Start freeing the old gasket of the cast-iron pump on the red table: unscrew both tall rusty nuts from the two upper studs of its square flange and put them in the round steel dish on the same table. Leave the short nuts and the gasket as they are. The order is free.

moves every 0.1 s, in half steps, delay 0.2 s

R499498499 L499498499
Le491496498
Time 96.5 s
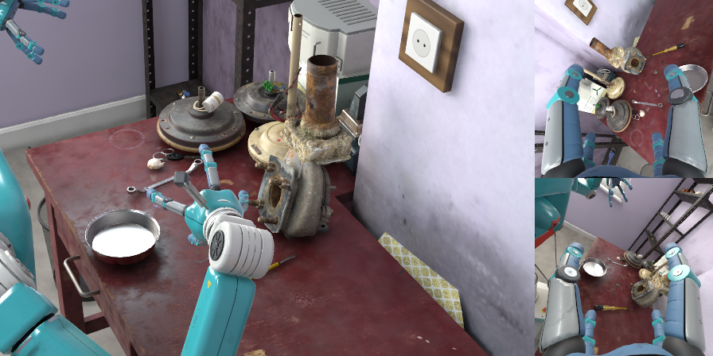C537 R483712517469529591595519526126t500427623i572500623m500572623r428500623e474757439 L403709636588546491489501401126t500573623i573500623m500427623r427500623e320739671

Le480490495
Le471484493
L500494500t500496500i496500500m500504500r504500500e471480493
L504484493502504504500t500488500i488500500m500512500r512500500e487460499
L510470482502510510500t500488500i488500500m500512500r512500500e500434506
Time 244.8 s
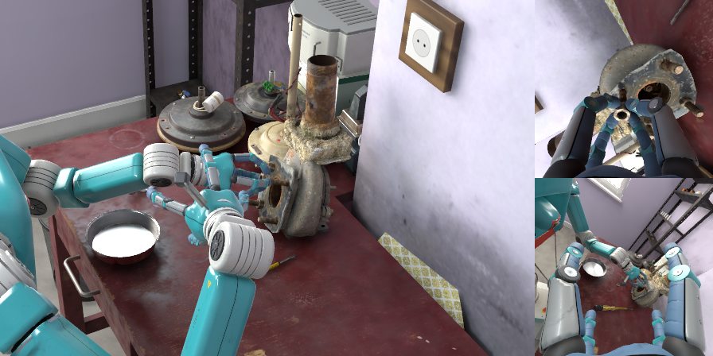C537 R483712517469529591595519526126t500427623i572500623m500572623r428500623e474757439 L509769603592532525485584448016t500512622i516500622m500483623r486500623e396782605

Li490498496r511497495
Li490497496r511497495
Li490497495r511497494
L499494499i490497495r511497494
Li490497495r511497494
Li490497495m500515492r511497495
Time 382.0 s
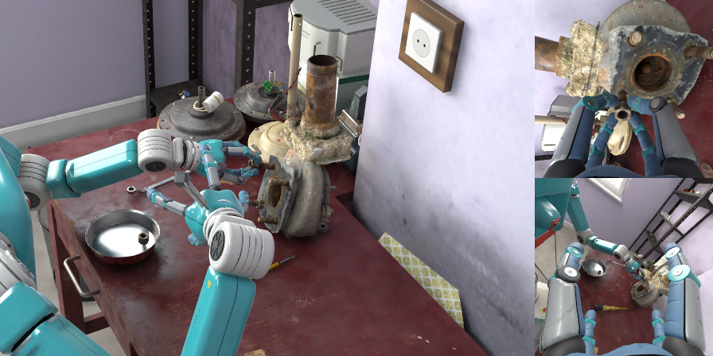C537 R483712518469529591595519526126t500427623i572500623m500572623r428500623e474757439 L504775623592531525501562421028t500520623i521500623m500478623r479500623e389784622

L499494499601534529500t500504500m500498500e508446577
L499496499599534527500t500501500
L499496499599534527500t500499500
L499496499599532527500e516430554
L499496499599532527500
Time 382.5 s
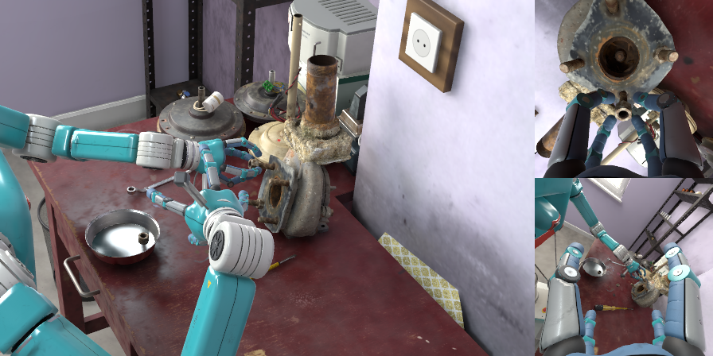C537 R483712518469529591595519526126t500427623i572500623m500572623r428500623e474757439 L504775623592531525466594510036t500525623i525500623m500476623r475500623e391769642

L499496501601534529500
L499498499598532529500
L499496499599532527500e522426523
L499496499601534529500
L500496500601532529500
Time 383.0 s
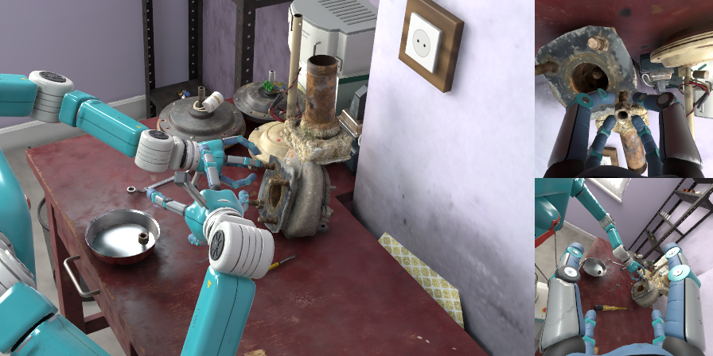C537 R483712518469529591595519526126t500427623i572500623m500572623r428500623e474757439 L504776623592530525464541584036t500525623i525500623m500476623r475500623e396750651

L499498499601532529500e526426501
L499498499601532529500
L499496499601534529500
L499498499599532527500e525428485
L500498497599532527500
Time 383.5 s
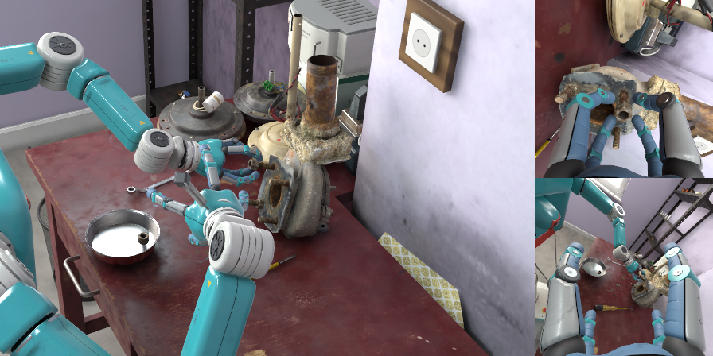C537 R483712518469529591595519526126t500427623i572500623m500572623r428500623e474757439 L503776624592531525499438579036t500525623i525500623m500476623r475500623e403730652

L500496497601532529500
L498498496601532529500t500496500i496500500m500505500r505500500
L497498497601532529500e529436456
L499498499582526523500t500496500i496500500m500505500r506500500
L500496500542514511500t500496501i495500501m500506500r506500500
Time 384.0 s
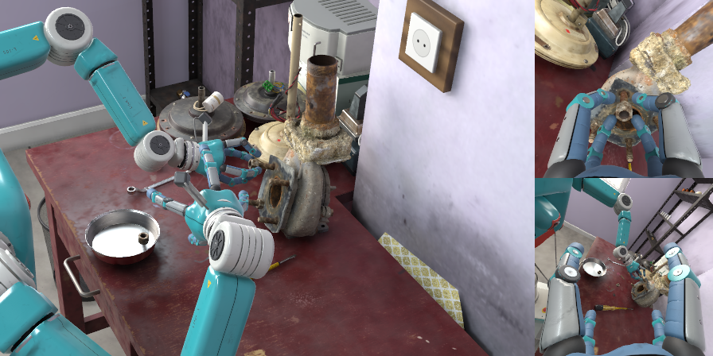C537 R483712518469529591595519526126t500427623i572500623m500572623r428500623e474757439 L503776623592530525533406492029t500521623i522500623m500479623r479500623e410712643

Lt500496501i495500501m500505500r506500500
Lt500495500i495500500m500506500r506500500
Lt500494499i493500499m500506499r506500499
L499496499480492495500t500499499i493500499m500501499r501500499
L499496499440480483500t500497499i496500499m500505498r504500498
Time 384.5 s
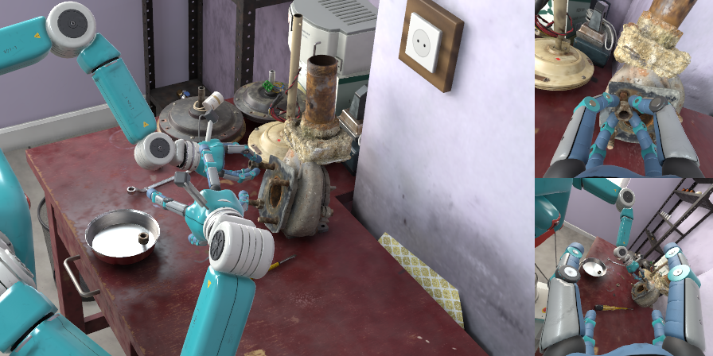C537 R483712517469529591595519526126t500427623i572500623m500572623r428500623e474757439 L504776623592530525535408481020t500517624i517500624m500483624r485500624e412709640

L499498499409470475500t500493497i491500495m500512495r511500495e477550538
L499498499401468473500t500490496i488500493m500516493r514500494
L497496500401468473500t500490495m500514493
L497496500399468471500i487500493m500514493r514500493
L497496500399468471500t500489495i486500493m500516492r515500492e474568523
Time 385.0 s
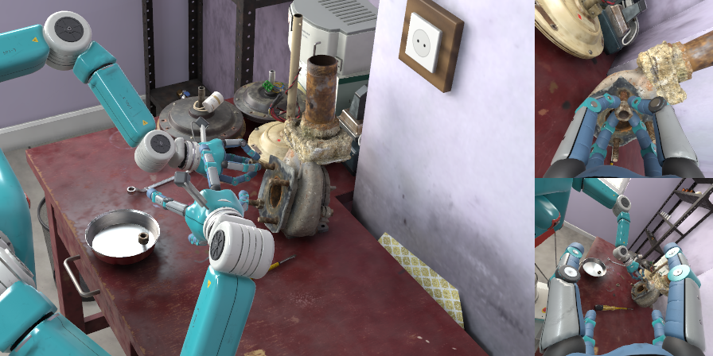C537 R483712518469529591595519526126t500427623i572500623m500572623r428500623e474757439 L504776623592531525507426567018t500516623i515500623m500485624r486500624e406722649

L497496500399466471500t500488494i484500492m500518491r517500491
L497496500401468473500i484500491m500518490r518500490
L497496500399468471500
L497496500399466471500e476570494
L497496500402466471500
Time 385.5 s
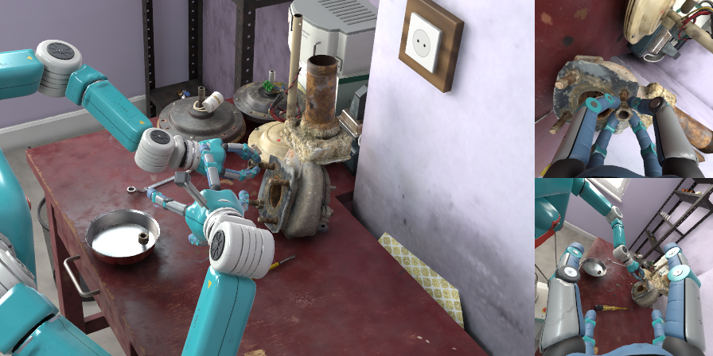C537 R483712518469529591595519526126t500427623i572500623m500572623r428500623e474757439 L504775623592531525470515594018t500516623i515500623m500485624r486500623e398742653

L497498500399466471500
L497498500399468471500e479572476
L497498500401468473500
L497498500401466473500
L496498499399466471500e485570451
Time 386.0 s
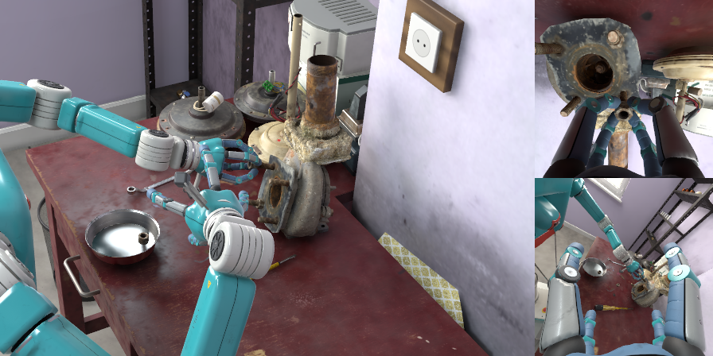C537 R483712517469529591595519526126t500427623i572500623m500572623r428500623e474757439 L504775623592531525462588527018t500516623i515500623m500485624r486500623e393762647

L496496499399466471500
L497496497399466471500
L496496496402466471500e488558430
L494496495401466470500
L494496495399468471500
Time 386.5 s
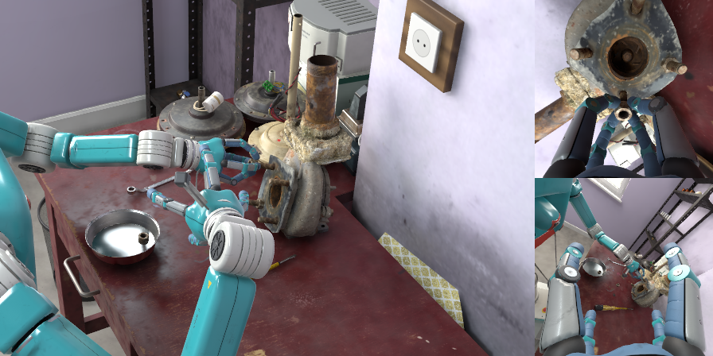C537 R483712517469529591595519526126t500427623i572500623m500572623r428500623e474757439 L504775623592531525489580441018t500516623i516500623m500485624r487500623e389779631

L494494495401468473500e496534415
L493494493402468471500i483500491r516500491e500524414
L493494493419472476500
L494494495460486488500
L493494496490496496500
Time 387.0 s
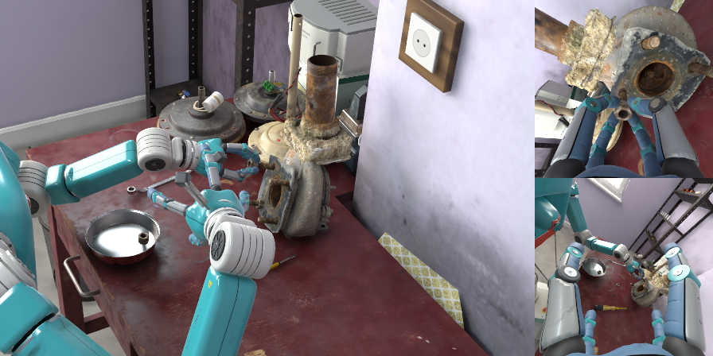C537 R484712517469529591595519526126t500427623i572500623m500572623r428500623e474757439 L503775623592531525527498404018t500516623i516500623m500485624r487500623e389787608

hold
hold
L496494496504502501500t500493497i490500495m500510495r509500496
L498494496514506505500t500499500i499500500m500501500r501500500
L498494496547516513500t500501500i501500500m500499500r499500500
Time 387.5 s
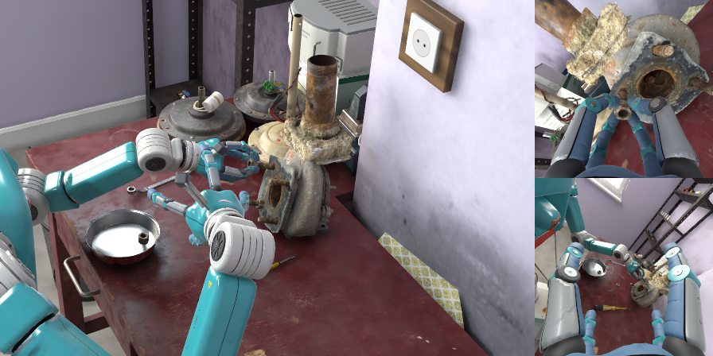C537 R483712517469529591595519526126t500427623i572500623m500572623r428500623e474757439 L503775623592531525528497404018t500516623i517500624m500485624r487500623e389787607

L500494497580528521500t500503500i502500500m500497500r497500500
L500494497595534526500t500504499i503500499m500497499r496500499e499476591
L500494497599534527500t500507499i506500499m500493499r491500499
L500494497599534527500t500506500i507500499m500493500r490500500e504456585
L500494497599534527500i504500500r493500500
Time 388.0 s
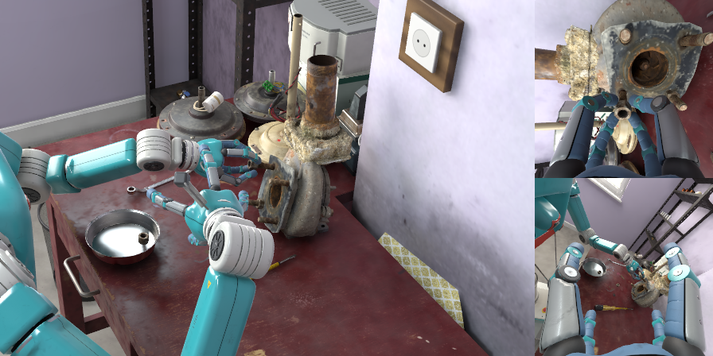C537 R483712518469529591595519526126t500427623i572500623m500572623r428500623e474757439 L503775623592531525500563423027t500521623i521500623m500481623r482500623e388783625

L500496500601534529500m500497500
L499498499599534527500e512438567
L499496499599534527500
L499496501601532529500
L500496500599532527500
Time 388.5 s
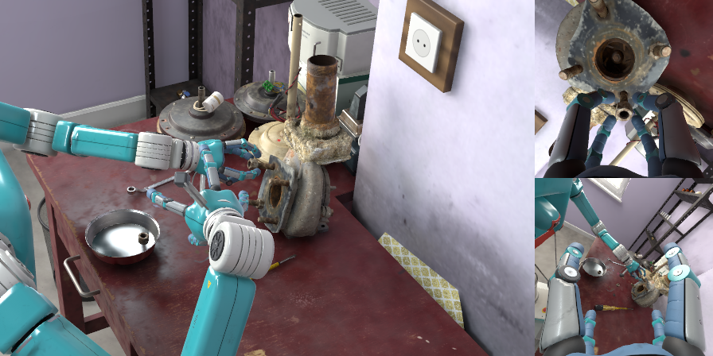C537 R483712518469529591595519526126t500427623i572500623m500572623r428500623e474757439 L503775623592531525464591522036t500525623i525500623m500475623r475500623e391767644

L499496499601534529500e519422536
L499496499601534529500
L499496499601532529500
L499498499598532529500e525426511
L499496499599532527500
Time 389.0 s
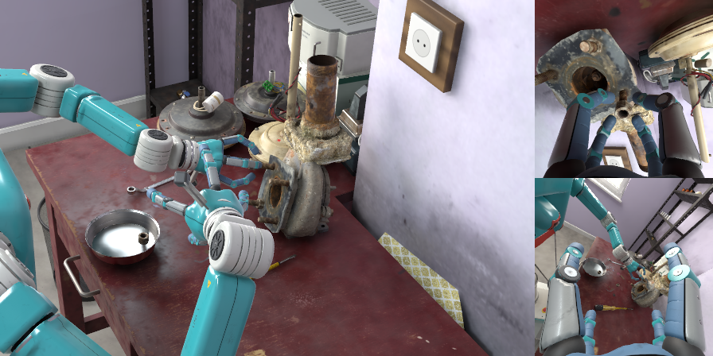C537 R483712518469529591595519526126t500427623i572500623m500572623r428500623e474757439 L503775623592531525466530589036t500525623i525500623m500475623r475500623e397747652

L499496499601532529500
L499498499601532529500e526426492
L499496499601534529500
L499498499601532529500t500495500i495500500m500504500r504500500
L500498497599532527500t500494500i494500500m500505500e528434472
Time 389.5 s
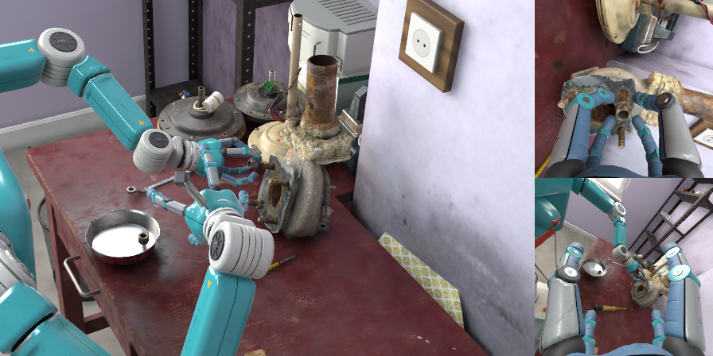C537 R483712518469529591595519526126t500427623i572500623m500572623r428500623e474757439 L503775623592531525504429571036t500524623i525500623m500475623r475500623e403727651

L500498497599532527500t500494500i494500500m500505500r504500500
L498498496601532529500t500494500i494500500m500505500r505500500
L499498499592530526500t500494500i494500500m500505500
L499496499556518515500t500494500i496500500m500505500r505500500e517464469
L499498499519506506500t500500499i500500499m500506500r505500500
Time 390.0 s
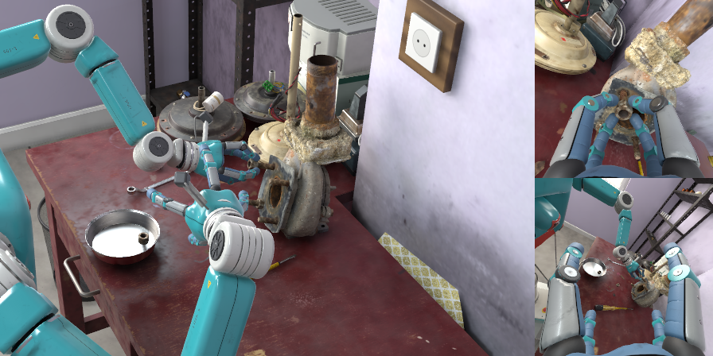C537 R483712518469529591595519526126t500427623i572500623m500572623r428500623e474757439 L503776623592530525534406491021t500516624i518500624m500482623r481500623e411710642

Lm500501499r505500500
Lt500496498i496500498m500503498r501500499
L499496499491496498500t500490496i489500496m500508496r506500496
L499496499457486488500t500487495i484500494m500513494r511500494
L497498497420474479500t500487494i484500493m500515493r513500493
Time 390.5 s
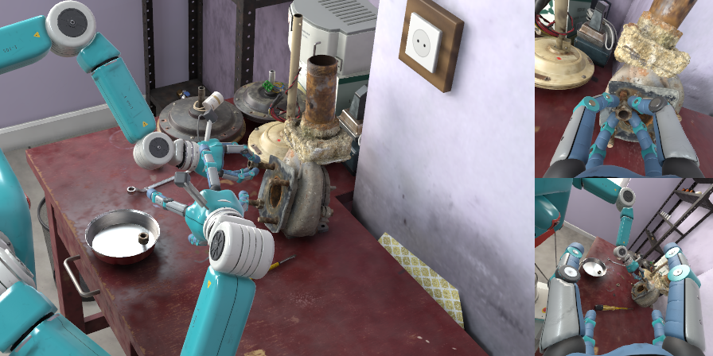C537 R483712518469529591595519526126t500427623i572500623m500572623r428500623e474757439 L503776623592531525535408484018t500515623i516500623m500484623r484500623e411708641

L496498499402468474500t500487494i483500492m500516492r514500493
L499498499399468471500i483500491m500517491r515500492e474564535
L499498499399468471500
L496496499398468470500i483501491r515501492
L497496500399468471500
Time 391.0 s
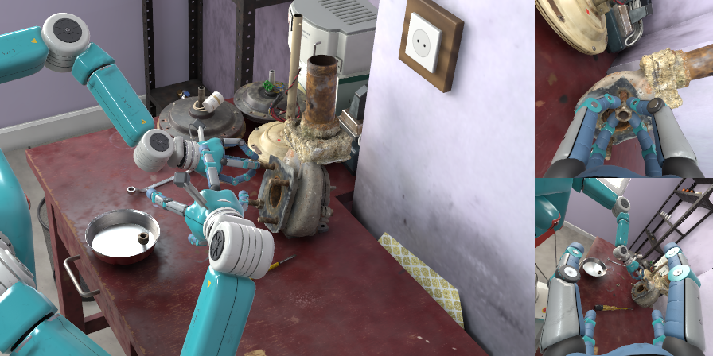C537 R483712518469529591595519526126t500427623i572500623m500572623r428500623e474757439 L503776623592531525506427568016t500514624i515500623m500485623r485500622e405724650

L499496499399466471500e475568510
L497496500399466471500
L497496500399468471500
L497496500399468471500e477572493
L499496499401466470500
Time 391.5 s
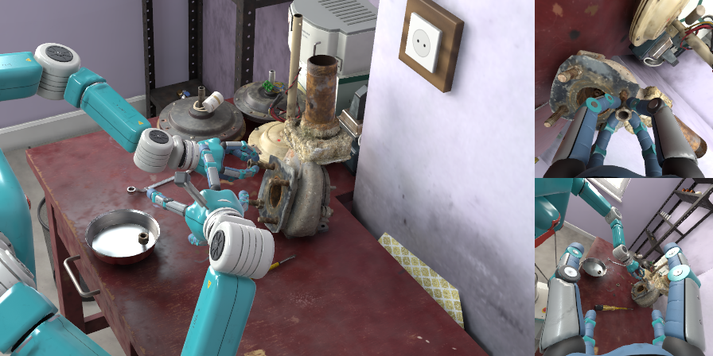C537 R483712518469529591595519526126t500427623i572500623m500572623r428500623e474757439 L503775623592531525466527590016t500514624i515500623m500485623r485500622e397744653

L499496499401466470500
L497496500399468471500e477574471
L497496500399468471500
L499496499402466471500t500487493i483501491m500516492r515501492e484568456
L499496499402466471500i483501491r515501492
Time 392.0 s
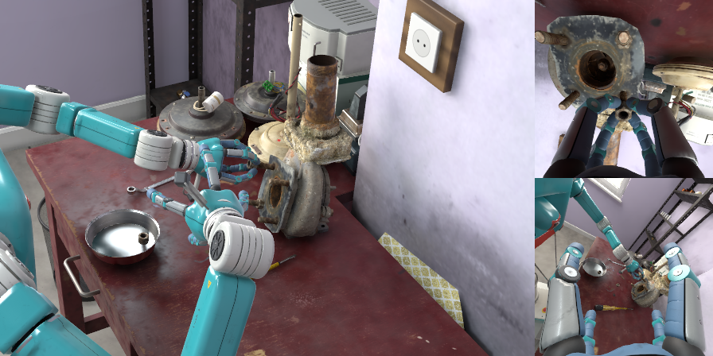C537 R483712518469529591595519526126t500427623i572500623m500572623r428500623e474757439 L503775623592531525464592514016t500514624i515500623m500485623r485500622e392764645

L496496499402468471500i483501491r515501492
L496496499402466471500i483501491r515501492e487558434
L496496499399466471500i483502491r515502492
L494496497399466471500i483502491r515502492
L494494497402466471500i483502491r515502493e496538415
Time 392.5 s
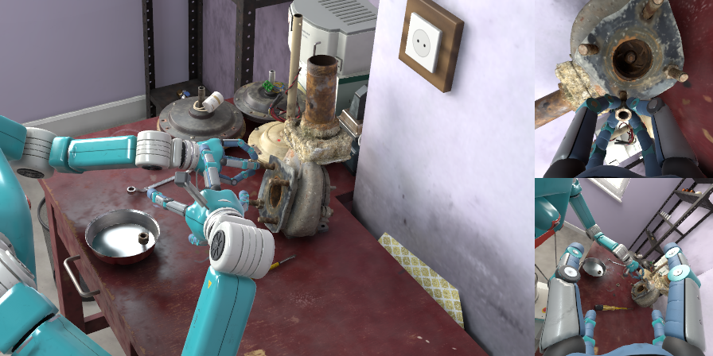C537 R483712518469529591595519526126t500427623i572500623m500572623r428500623e474757439 L503775623592531525499565424016t500514624i515500623m500485623r485500622e388781628

L494494497402466471500i483502491r515502492
L493496496408470474500i483502491r515502492
L497496497442482483500i483502491r515502492
L500496497481494494500i483502491r515502492
Li483502491r515502492
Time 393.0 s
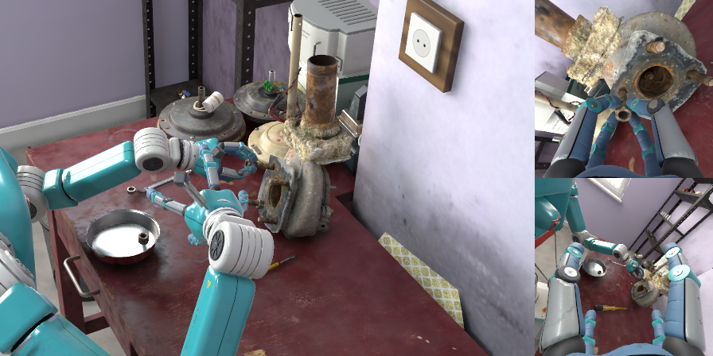C537 R483712517469529591595519526126t500427623i572500623m500572623r428500623e474757439 L502774623592531525527497404016t500514623i515500623m500485623r485500622e388788607

Li483502491r515502492
Li483502491r515502492
Li483502491r515502492
L500494500i483502491r515502492
Li483502491r515502492
L499494499i483502491r515502492
L499496499i483502491r515502492
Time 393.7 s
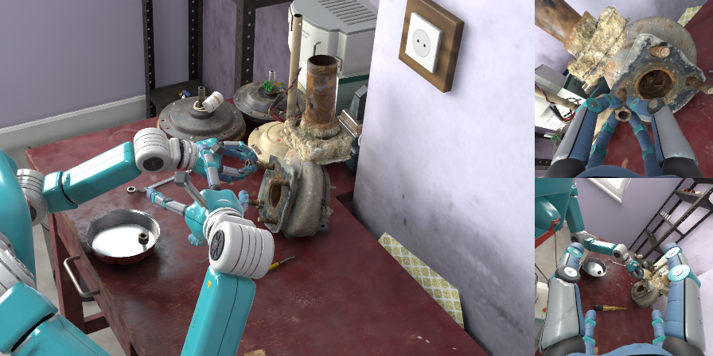C537 R483712518469529591595519526126t500427623i572500623m500572623r428500623e474757439 L503774623592531525527496404016t500514623i515500623m500485623r485500622e388788606

Li483502491r515502492
Li483502491r515502492
L490494496501502501500i483502491r515502492
L475490491504504504500i483503491r515503492
L458488487508508510500i483503491r515503492e477512517
L444488479514514515500i483503491r515503492e472514526
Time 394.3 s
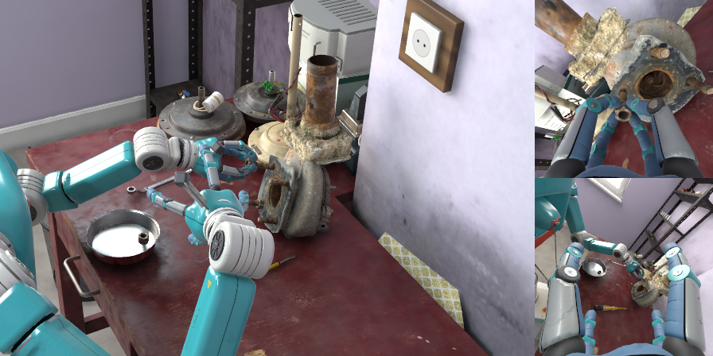C537 R483712518469529591595519526126t500427623i572500623m500572623r428500623e474757439 L500773622592532524526498404016t500514623i515500623m500485623r485500622e387789607

L433492472518518519500i483503491r515503492e467516527
L426496466519520520500i483503491r515503492e465514527
L423500460521520522500i483503491r515503492e466512526
L423504460521522522500i483503491r515503492
L423510460521522524500i483503491r515503492
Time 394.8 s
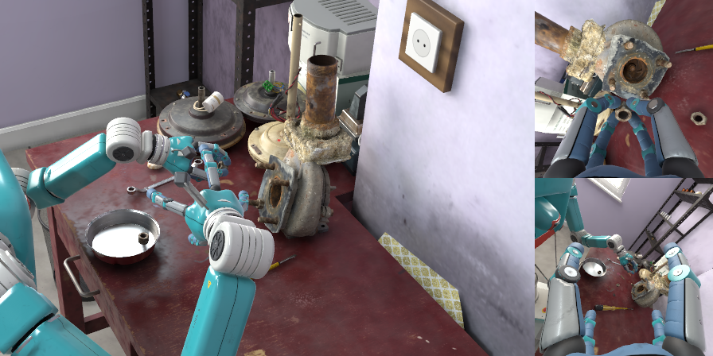C537 R483712518469529591595519526126t500427623i572500623m500572623r428500623e474757439 L484772615589542516511515402016t500514623i515500623m500485623r485500622e378792614

L424512459521522524500i483503491r515503492
L426516457521522524500i483503491r515503492
L430518458520522523500i483503491r515503492e478504518
L430522458520522523500i483503491r515503492e478502518
L430526458521522522500i483503491r515503492e479502514
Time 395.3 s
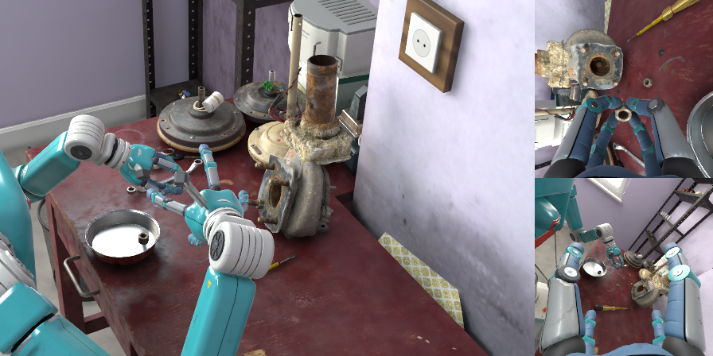C537 R483712517469529591595519526126t500427623i572500623m500572623r428500623e474757439 L461777602579560508482536408016t500514623i515500623m500485623r485500622e371795618

L433528461521520522500i483503491r515503492e481504510
L440530468519518520500i483503491r515503492e485504508
L452528473515516516500i483503491r515503492e486502506
L464522481512512514500i483503491r515503492
L478512488506508508500i483503491r515503492
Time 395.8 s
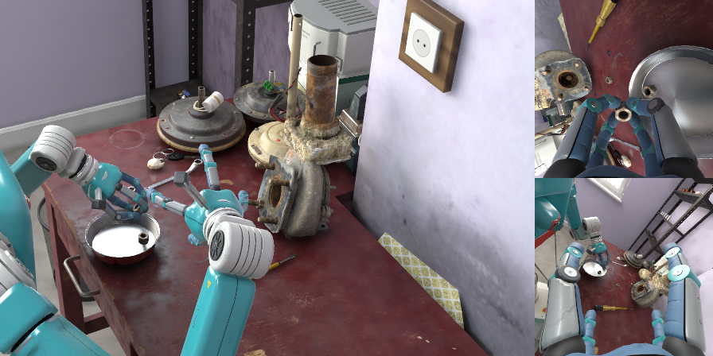C537 R483712517469529591595519526126t500427623i572500623m500572623r428500623e474757439 L445785593569572507460546421016t500514623i515500623m500485623r485500622e365796621

L490504493502504504500i483503491r515503492
Li483503491m500515492r515503492
Li483503491r515503492
Li483503491r515503492
Lt500486493i483503491r515503492
